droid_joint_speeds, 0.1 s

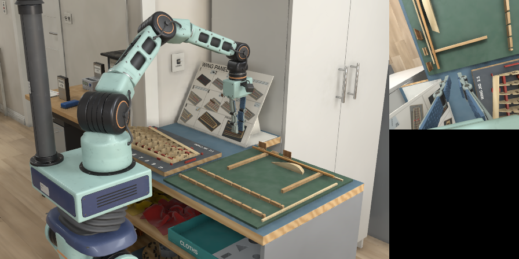R joints -31 58 -38 64 34 66 -96, 662 131 114, 4 0 -100, -100 -1 -4, 21. Torso joints 431. Base. Camera -592 -1081 701, 62 72 -33, 76 -65 -1

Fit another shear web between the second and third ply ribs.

[0.52, 0.23, 0.09, -0.55, -0.03, 0.21, -0.18, 0.85, 0.002, 0.000, 0.000, 0.00]
